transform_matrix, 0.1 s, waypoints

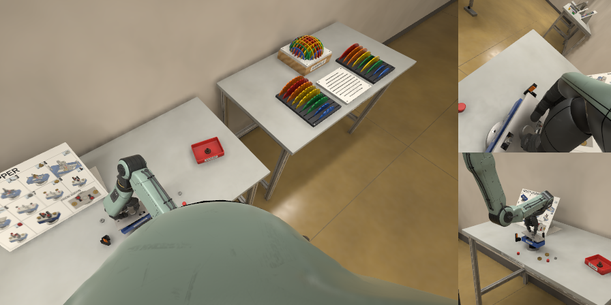R 418 342 127, 7 -3 -100, -48 87 -6, 13, tips 20 34 149, 21 80 150, 8 52 89, -13 48 79. Base. Camera 98 -10 988, 53 -8 -85, -15 -99 0
matrix: -0.873 -0.483 0.074 0.418 -0.486 0.874 -0.030 0.342 -0.050 -0.063 -0.997 0.127; gripper: 0.013; thumb: 0.020 0.034 0.149; index: 0.021 0.080 0.150; middle: 0.008 0.052 0.089; ring: -0.013 0.048 0.079
base: 0.000 0.000 0.000

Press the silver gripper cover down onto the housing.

matrix: -0.872 -0.483 0.078 0.419 -0.487 0.873 -0.034 0.342 -0.051 -0.068 -0.996 0.127; gripper: 0.020; thumb: 0.020 0.028 0.148; index: 0.020 0.084 0.150; middle: 0.008 0.052 0.088; ring: -0.013 0.048 0.080
